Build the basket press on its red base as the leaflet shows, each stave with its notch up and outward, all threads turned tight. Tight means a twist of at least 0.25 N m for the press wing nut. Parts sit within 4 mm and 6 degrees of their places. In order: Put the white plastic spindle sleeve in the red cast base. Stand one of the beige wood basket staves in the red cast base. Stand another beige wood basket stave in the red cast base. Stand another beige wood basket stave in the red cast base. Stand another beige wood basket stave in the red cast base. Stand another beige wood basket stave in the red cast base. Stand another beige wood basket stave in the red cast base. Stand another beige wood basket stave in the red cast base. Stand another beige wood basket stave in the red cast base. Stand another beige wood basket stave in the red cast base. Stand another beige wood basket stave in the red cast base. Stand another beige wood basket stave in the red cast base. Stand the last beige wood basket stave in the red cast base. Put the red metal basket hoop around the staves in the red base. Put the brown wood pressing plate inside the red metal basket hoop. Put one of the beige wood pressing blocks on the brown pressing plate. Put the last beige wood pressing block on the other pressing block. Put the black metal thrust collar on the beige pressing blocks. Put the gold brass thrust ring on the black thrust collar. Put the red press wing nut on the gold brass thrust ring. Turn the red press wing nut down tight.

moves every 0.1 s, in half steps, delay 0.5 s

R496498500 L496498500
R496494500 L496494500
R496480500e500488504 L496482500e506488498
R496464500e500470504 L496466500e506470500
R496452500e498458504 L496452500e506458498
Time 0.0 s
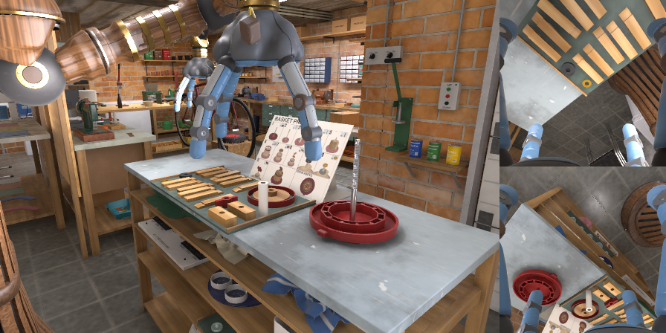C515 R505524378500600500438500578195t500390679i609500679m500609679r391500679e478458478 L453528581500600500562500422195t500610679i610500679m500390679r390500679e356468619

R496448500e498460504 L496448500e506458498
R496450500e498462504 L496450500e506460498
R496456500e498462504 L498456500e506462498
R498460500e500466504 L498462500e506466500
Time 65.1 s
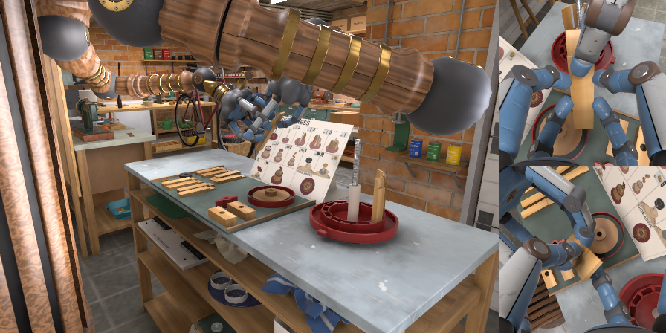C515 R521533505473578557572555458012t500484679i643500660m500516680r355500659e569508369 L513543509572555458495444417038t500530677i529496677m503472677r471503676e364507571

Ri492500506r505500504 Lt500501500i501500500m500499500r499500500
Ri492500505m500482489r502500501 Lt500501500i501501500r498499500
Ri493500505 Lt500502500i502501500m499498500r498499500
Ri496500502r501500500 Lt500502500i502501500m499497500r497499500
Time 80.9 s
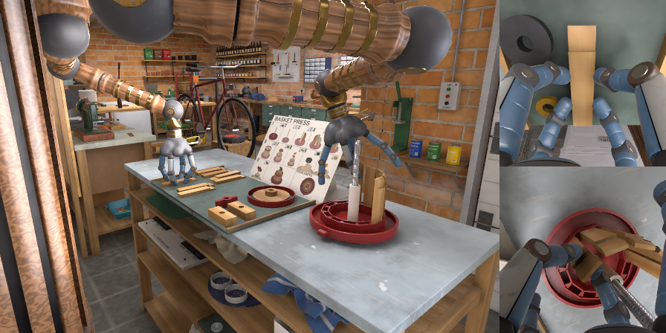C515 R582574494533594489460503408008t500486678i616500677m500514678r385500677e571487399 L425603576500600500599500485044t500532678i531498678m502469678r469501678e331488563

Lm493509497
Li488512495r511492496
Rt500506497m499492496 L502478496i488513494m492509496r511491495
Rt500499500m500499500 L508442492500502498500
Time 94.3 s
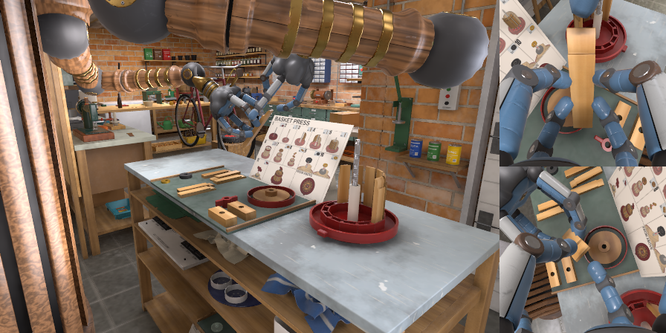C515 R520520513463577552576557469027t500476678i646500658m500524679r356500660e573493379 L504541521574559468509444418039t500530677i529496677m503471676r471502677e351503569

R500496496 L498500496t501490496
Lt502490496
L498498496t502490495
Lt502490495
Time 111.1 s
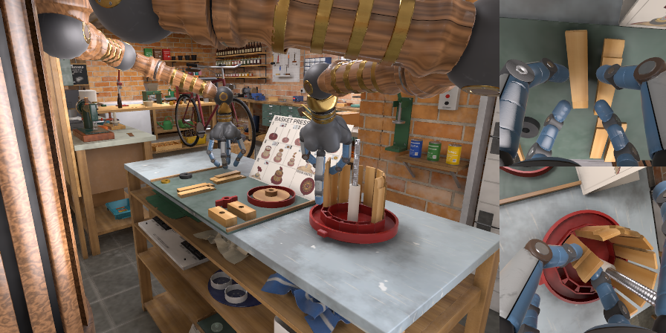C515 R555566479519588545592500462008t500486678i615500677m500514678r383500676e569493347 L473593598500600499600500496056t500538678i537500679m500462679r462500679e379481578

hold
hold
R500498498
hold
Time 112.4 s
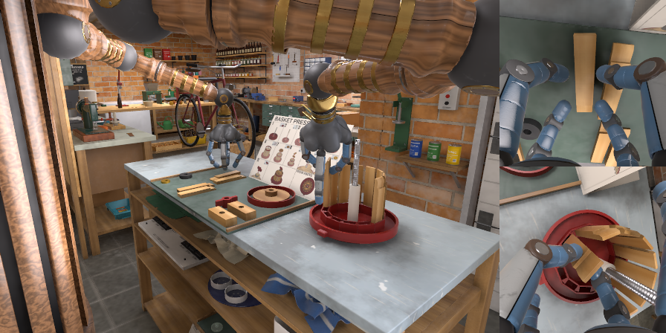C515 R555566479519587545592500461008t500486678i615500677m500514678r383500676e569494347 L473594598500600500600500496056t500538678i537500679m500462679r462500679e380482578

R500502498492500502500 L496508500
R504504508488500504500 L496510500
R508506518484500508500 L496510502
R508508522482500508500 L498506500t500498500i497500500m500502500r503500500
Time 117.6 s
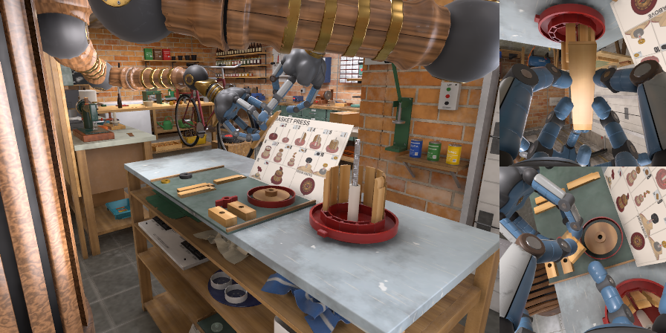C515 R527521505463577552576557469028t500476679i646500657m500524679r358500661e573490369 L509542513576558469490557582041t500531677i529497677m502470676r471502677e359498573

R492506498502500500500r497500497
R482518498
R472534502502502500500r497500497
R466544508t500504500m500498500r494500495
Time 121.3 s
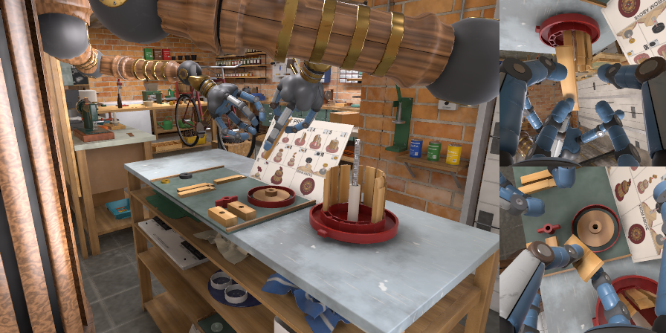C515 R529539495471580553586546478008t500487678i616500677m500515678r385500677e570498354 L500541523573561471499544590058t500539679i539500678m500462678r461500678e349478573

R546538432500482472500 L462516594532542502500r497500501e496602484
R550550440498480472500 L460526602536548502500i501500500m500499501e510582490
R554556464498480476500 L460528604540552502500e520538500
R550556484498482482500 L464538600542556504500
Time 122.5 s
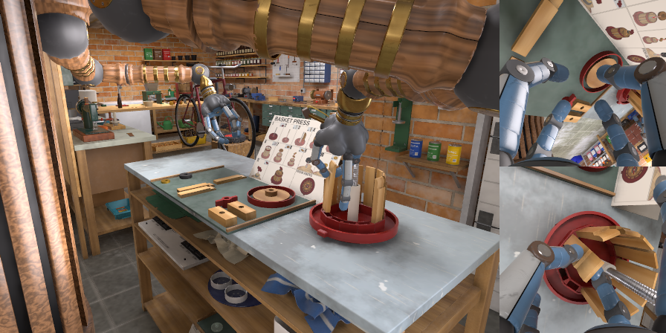C515 R556566469494587548599500513008t500488678i616500677m500515678r385500677e562498330 L478568581533591477588479542056t500538678i538500679m500462679r462500679e353493572

L498520500
L496502498504502502500
hold
hold
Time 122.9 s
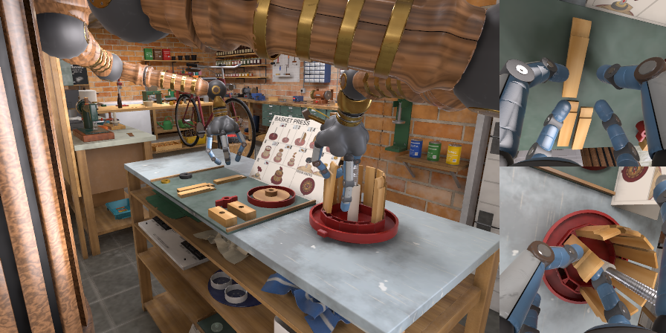C515 R556566468494587548599500513008t500488678i616500677m500515678r385500677e562498330 L476589583507600494600493496056t500538678i538500679m500462679r462500679e373490577

hold
Rt500512493m501481488
L500500500
L500500500
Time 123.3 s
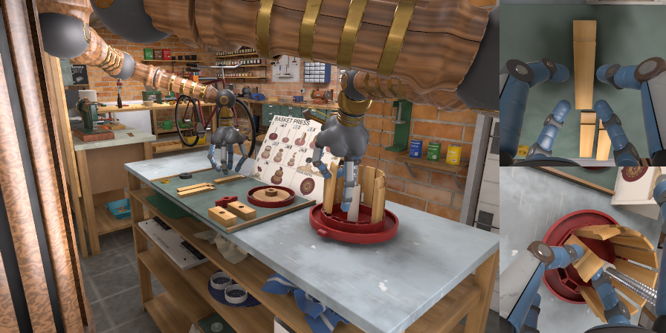C515 R556566468494587548599500513008t500488678i616500677m500515678r385500677e562498330 L476594584500600500599500486056t500538678i538500679m500462679r462500679e377489577

hold
hold
R498506498500502502500 L500514496
R498512498498502504500 L500532496
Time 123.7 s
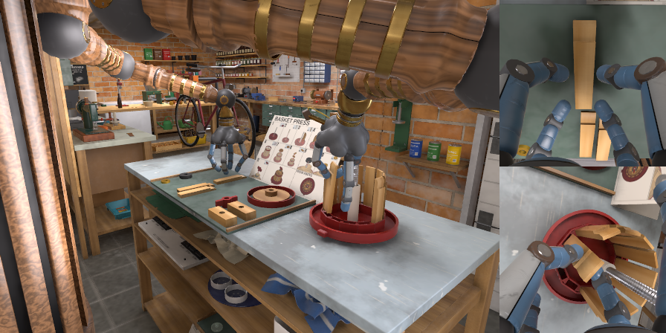C515 R556566468494587548599500513008t500487678i616500677m501515678r385500677e562498330 L476594584500600500599500486056t500538678i538500679m500462679r462500679e377489577

R498512498 L500536496500502500500
R498510498 L500530496
R498506494 L498522498502500500500
R498502492500502500500 L498514498t500498501i497500500m500503500r504500500
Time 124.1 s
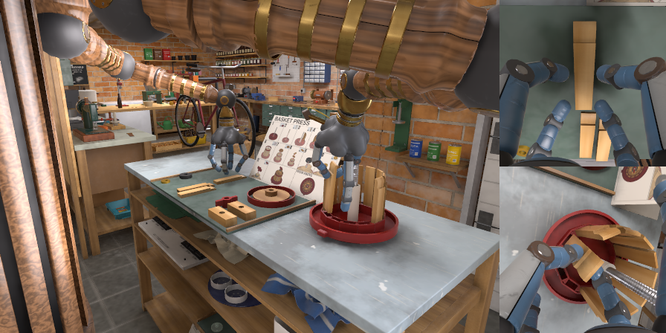C515 R556567468493587548599501512008t500487678i616500677m501515678r385500677e562498330 L477596584500600500599500486056t500538678i538500679m500462679r462500679e378490577

R498502498494502500500 Lt500493501i491500500m500509500r509500500
R496502510486500498500 L498500498t500488500i488500500m500512500r512500500
R496504522482500496500 Lt500496499i498500499m500502499r502500499
R496508526482500496500 Lt500496497i493501496m499507496r507499496
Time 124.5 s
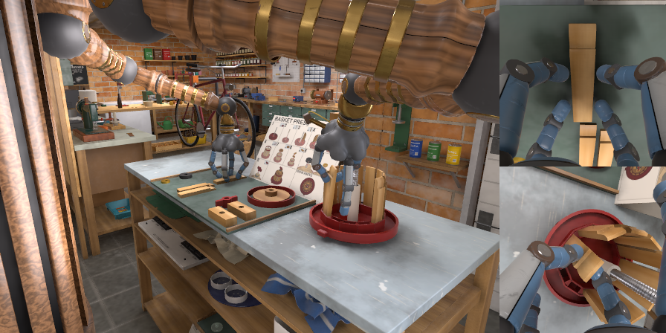C515 R556569468493588547599502512008t500487678i616500677m501515678r385500677e562499330 L477602584500600500599500486056t500538678i538500679m500462679r462500679e379494576

R496512520486500498500 Lt500492494i486502491m498514491r514499491
R498514508 Lt500489494i482502491m498518491r518498491
R498514500498500500500m499481489 Li484503492m497516492
R498512496 Li487506494m495512495r514495494
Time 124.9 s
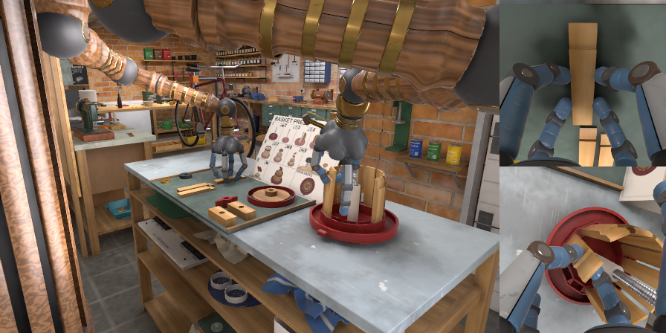C515 R556570470494591540599502511008t500487678i616500677m501515678r385500677e566496338 L477603583500600500599500486045t500532680i533498680m501467680r468501680e379494576

R498506496 Li489509495m493510495r513493494
R498502498 Li490510495r513492494
Li490511495m492510495
hold
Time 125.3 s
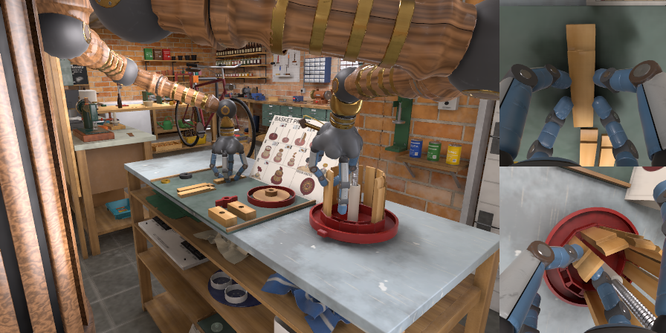C515 R556574473495594534599502511008t500487678i616500677m501515678r385500677e568494345 L477603584500600500599500486039t500531677i528495676m504472676r472504677e379494576

Li489512495m491510496r513491494
hold
Rt500506497m500490495 L500478494500502500500t500490495i490513495m490510496r513490494
R500500498t500501500m500499500 L504442488500504498500e496478504
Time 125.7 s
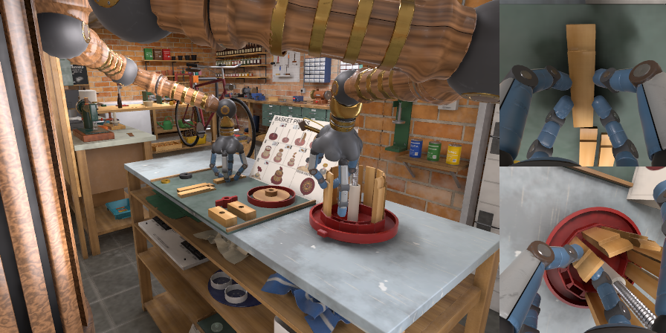C515 R555574472495594534599502511008t500487678i616500677m501515678r385500677e568495345 L477603584500600500599500486039t500531677i528496676m504472676r472504677e379494576

Rt500499500m500501500 L514418468498514494500
Rt500498500m500502500 L528414434496528488500i489513495m488511495r514490493
R498484498t500498499m500502499 L540420408494536484500
R498456498t500497499m500502499e504484504 L546424400494540480500r514489493
R496420498t500492500i513500494m500507500r487500494e508462502 L548428400494542474500
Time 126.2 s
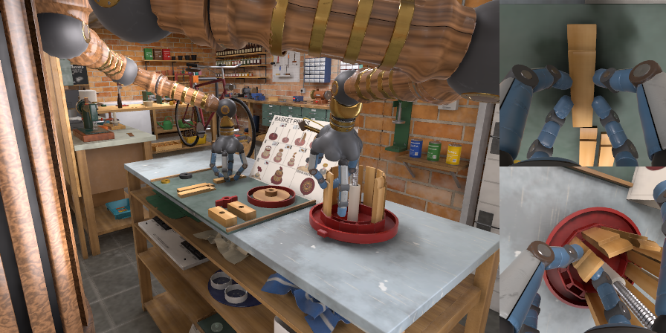C515 R556574472495594534599502511009t500487679i616500677m501515678r385500677e568495345 L477600583500600500599500485039t500531677i528497676m504472676r472503677e378492577

R494388498i519500489m499506501r483500491e510440504 L548432398494540468500m487511494r514488493
R492370500500500502500i523500486r483500490e510430504 L548436396494540460500
R490366504502504506500t500498500i518500487r484500489e506438506 L548440396494540454500
R484370514506510516500t500499500i512500490r486500489 L548440396496538450500e470558486
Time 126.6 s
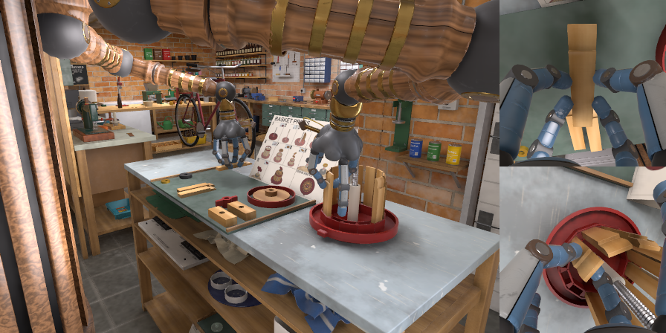C515 R556572472495594534599502511014t500485679i616500677m501518678r385500677e569493345 L484582568510599497593489464039t500531677i528496676m504472676r472503677e376485578

R478376528510520530500i506500495r489500492 L548436396498536446500
R466396542512526540500i505500496r493500494 L546436396500534444500
R454416558510530546500i503500497 L544428398502532444500
R438452572506534548500i503500497 L536434408504526448500
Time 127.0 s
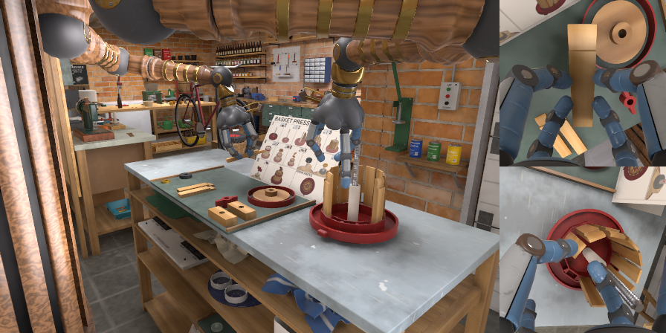C515 R554544473494594535600503509027t500477679i639500664m500523679r366500667e570479344 L497566542536592486567463436039t500531677i528496676m504472676r472503677e371488577

R424488586502536544500i503500497 L526446430504520458500
R424510582500530538500i503500497r497500497 L514464458502512474500
R438514566500522530500r497500497 L504484484500504488500
R460510540500516518500i505500496r497500497
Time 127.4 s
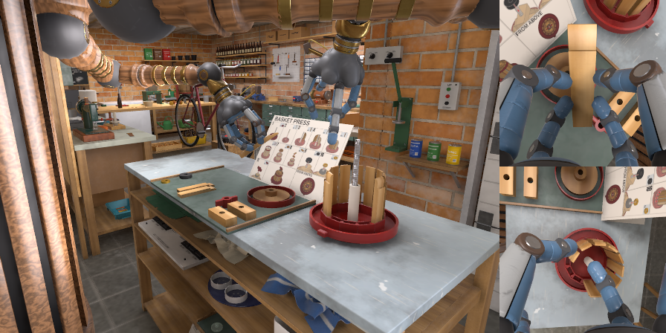C515 R548522480480588543597525495028t500476679i643500660m500524679r355500658e571477348 L507553522561575475535446423039t500531677i528496676m504472676r472503677e365501573

R480504514i505500496r494500495 L498500496500500498500
Rr493500494
hold
hold
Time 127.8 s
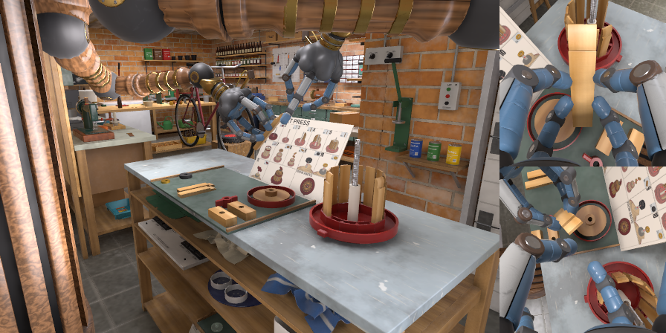C515 R532520499464579550579554471028t500476679i641500662m500524679r360500663e573482362 L513542509574559468511443419039t500531677i528496676m504472676r472503677e365509571

Lt501490495m486511495r513487493
R498502500
R492508502502500502500
R484518504504500502500
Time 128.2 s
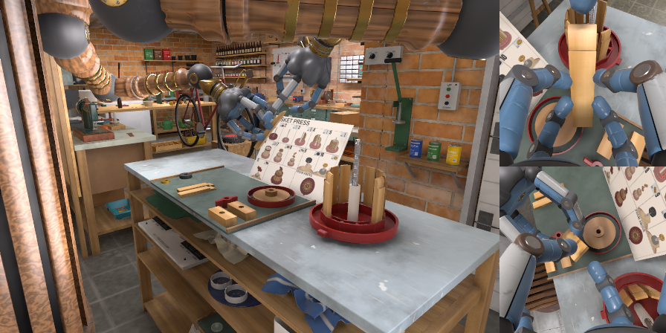C515 R530521501463578551576557469028t500476679i645500658m500524679r356500660e573483363 L513542509575558468510443419039t500531677i528496676m504472676r472503677e364510570

R476532508504502502500
R468544512t500503500m500497500
R470542510t500502499m500497498
R478530506t500506497i497500502m500491496r503500502
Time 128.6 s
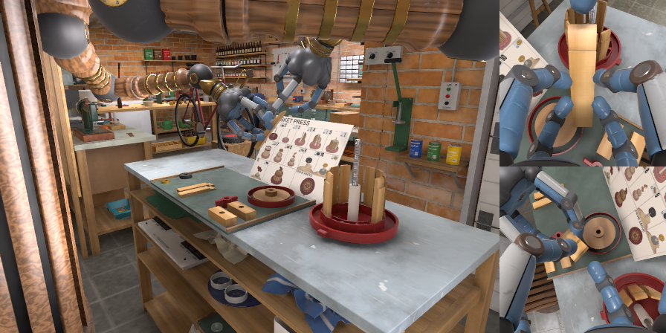C515 R530521501463577552576557469028t500476679i646500658m500524679r354500658e573484364 L513542509575558468510443419040t500531677i528496676m504472676r472503677e364510570

R488516500t500504500i500500499m500496500r500500499
R494504498i501500499r499500499
Rm500499502
Rt500504501m500497501
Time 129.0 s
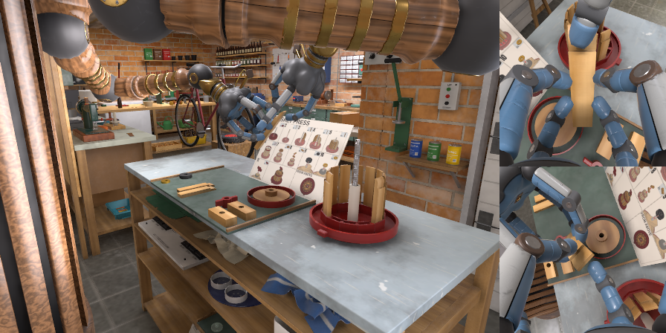C515 R524529504462576553575559470026t500478679i646500658m500523679r354500658e573489366 L513542509575558468510443419040t500531677i528496676m504472676r472503677e364509570

Rt500504500m500495500
Rt500505500m500495500 Lt501489494i488514494m486511494
Rt500503498i499500501m500495497r498500498 Lt501489494
Rt500507495i494500505m500488493r502500501 Lt501490495
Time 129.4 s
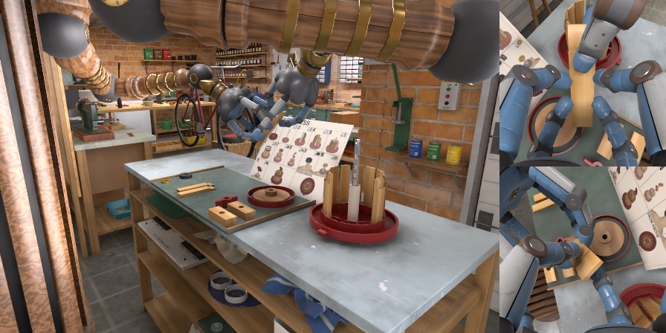C515 R522532505463576553575559470017t500482678i646500657m500518678r358500661e573491366 L513542509575558468510443419040t500531677i528496676m504472676r472503677e364509570

Rt500512492i493500506m500482488r506500505
Ri492500506r508500507 Lt501492496i491505496m495509496r510496495
Rt500513493i492500506m500482489r507500505 Lt500497499i497504499m496503499r503497499
Ri492500506r506500504 Lt500501500i501500500m500499500r499500500
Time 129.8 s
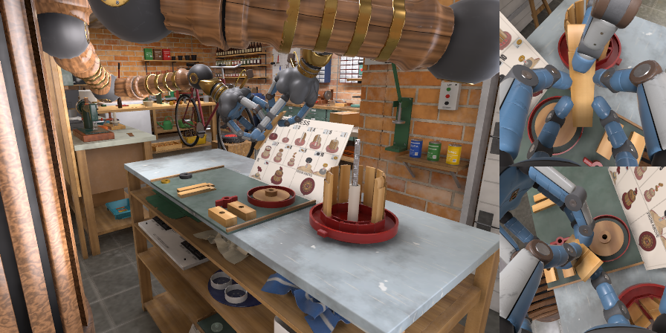C515 R522532505463576553575559470011t500485680i646500657m500515680r356500659e573491366 L513542509575558468510443419039t500531677i528496676m504472676r472503677e364510570

Ri492500505r505500503 Lt500501500m499498500
Rt500512493i492500505r507500504 Lt500502500i502501500m499498500r498499500
Ri492500505r507500504 Lt500502500i502501500m499497500r497499500
Ri492500505r507500504 Lt500506500i508502500m498493500r492498500
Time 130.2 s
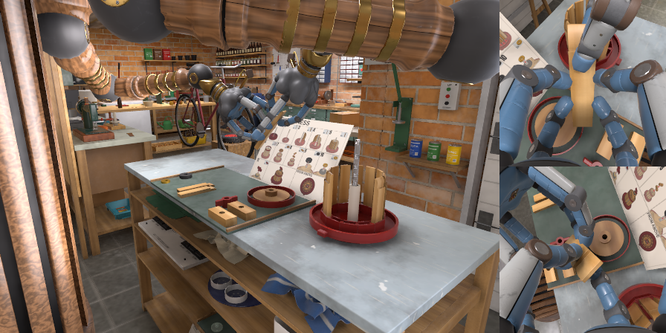C515 R522532505463576553575559470008t500486678i637500664m500514678r365500667e573491366 L513542509575558468510443419040t500531677i528496676m504472676r472504677e364510570

Ri491500505r507500504 Lt500510500i512504501m497488501r488497501
Ri491500504r506500503 Lt500509501i510503502m497490502
Lt500504501i506502502r494498502
Ri495500502r503500501 Li502501501m498497501
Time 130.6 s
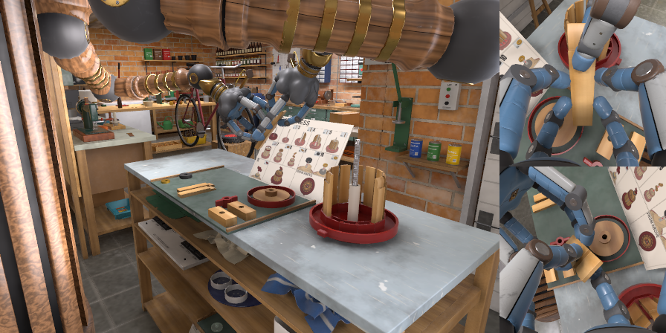C515 R522532505463576553575559470008t500486678i628500670m500514678r373500672e573491366 L513542509575558468510443419045t500534678i531495677m504469677r469504677e364510570

Rr503500501 L498498498r499499501
R504500492500498498500 L494496500t500499500i498501500m499502500r502499500
R530514462504486490500 L474488514500498504500t500496500i496501500m500504500r505500500
R558530426508472478500r502500501 L452488530498494512500
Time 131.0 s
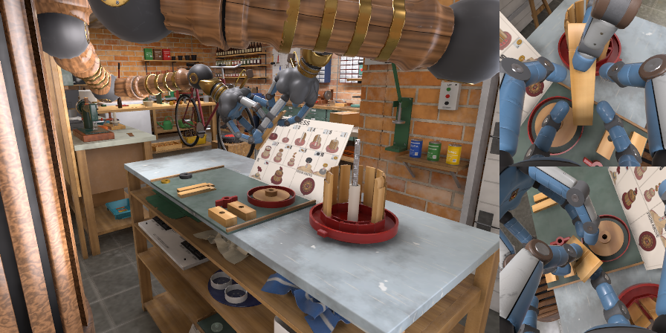C515 R522532505463576553575559470008t500486678i617500676m500514678r381500676e573491366 L513542509575558468510443419065t500543678i542499678m501458678r458501678e364509570

R568540400510460470500 L448522550494486528500t500496500m500503500r503500500
R568546390510454466500 L454560566492478544500t500498499i496500499m500504499r505500498
R570550388510450466500 L456576578492472552500t500499500i499500500m500501500r501500500
R570552390508450466500 L454576584494470554500t500498500i496500499m500504499r505500499
R568552394508450466500 L448574586498468554500t500494498i491500497m500509497r509500497
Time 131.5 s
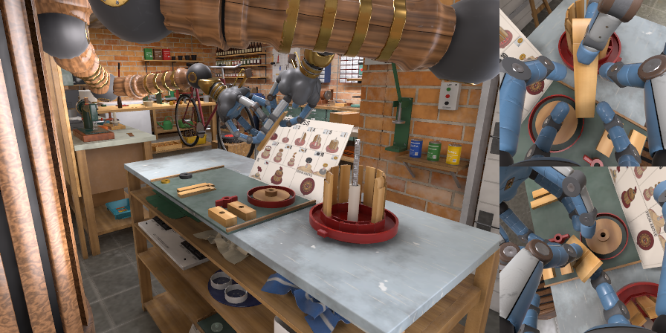C515 R529536497464577552583552480008t500486678i616500677m500514678r383500677e571492358 L508541513573561470514443419060t500540678i539500679m500461678r461500679e359505571

R564552402508448468500 L444568586502464552500t500500501i501500501m500499501r498500501
R560558436508450470500 L442564586504462550500
R554564474506456474500 L442562586506462548500r493500502
R540558502504466482500 L442564586508462542500
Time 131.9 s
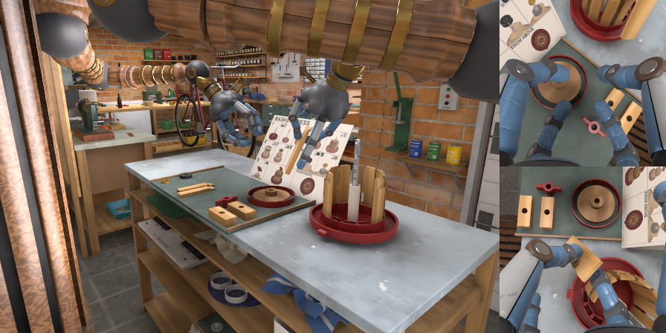C515 R543545475466581547594532512008t500486678i616500677m500514678r385500677e565497336 L498554527556579477544447427055t500538678i537500678m500463678r464500678e359494573

R528544516504478488500 L442566584508460536500
R512522512502490492500 L442572580508460530500
R500504502 L444574574506462522500
L454560556506468514500
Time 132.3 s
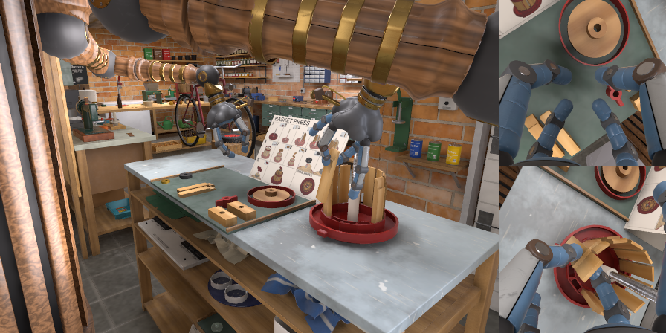C515 R557558458469586542587508548008t500486678i616500677m500514678r385500677e560501327 L485570547528595488578470444053t500537679i536500679m500464678r464500679e365485576

L468542538506478510500
L484522520504490506500
hold
hold
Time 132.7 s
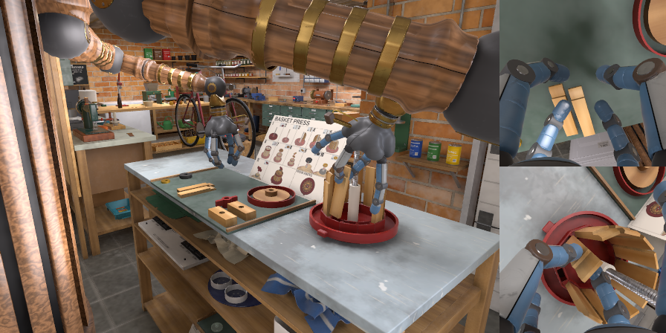C515 R563567461470587539580500561008t500486678i616500677m500514678r385500677e561504330 L473585565506600497595494470055t500537679i537500679m500462679r462500679e368485577

hold
R498498498
hold
L496498498
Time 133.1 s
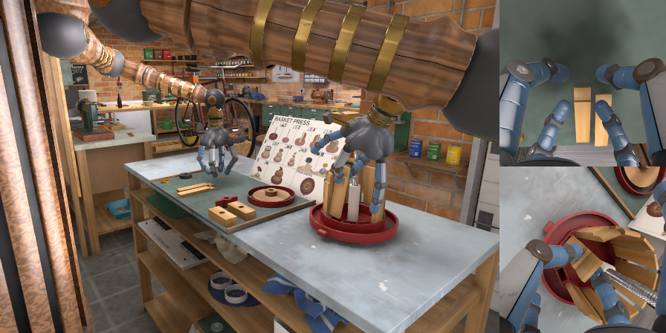C515 R562566460470587539580500560008t500486678i616500677m500514678r385500677e561503330 L466593573500600499599500483055t500537679i537500679m500462679r462500679e368487576

hold
hold
hold
R500504500498496500500 L500510500
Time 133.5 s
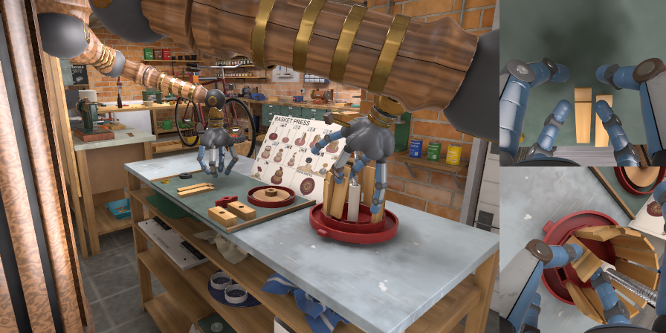C515 R562566460470587539580500560008t500486678i616500677m500514678r385500677e561503330 L467593573500600500598500483055t500537679i537500679m500462679r462500679e368487576

R500508500498496502500 L500522500
R498510500498498502500 L502532500500498498500
R498508498 L502534500502498498500
R500506494 L498530498
R502502492 L494522496
